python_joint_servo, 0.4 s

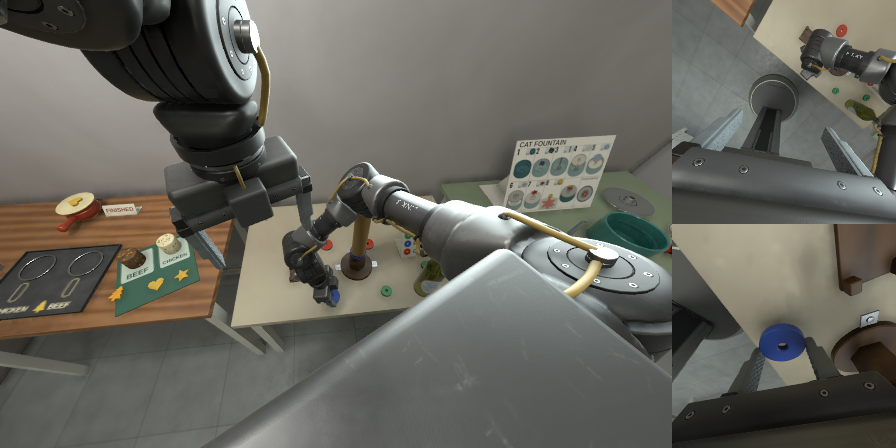R joints 70 9 -124 85 -68 -10 -67, 387 -184 722, -17 -26 -95, 84 -54 0, 57. L joints 134 -3 -84 112 -73 41 -146, 314 -43 1252, 0 0 -100, 0 -100 0, 110. Torso joints 802. Base. Camera 117 -39 1492, 55 -32 -77, -50 -86 0
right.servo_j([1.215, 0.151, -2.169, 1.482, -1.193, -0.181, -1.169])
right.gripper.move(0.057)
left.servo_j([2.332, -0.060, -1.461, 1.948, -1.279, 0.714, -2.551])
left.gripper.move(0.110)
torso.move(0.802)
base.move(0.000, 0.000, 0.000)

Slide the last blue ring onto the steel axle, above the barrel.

right.servo_j([1.433, 0.254, -2.083, 1.780, -1.270, -0.004, -0.710])
right.gripper.move(0.047)
left.servo_j([2.330, -0.059, -1.460, 1.952, -1.278, 0.711, -2.547])
torso.move(0.803)
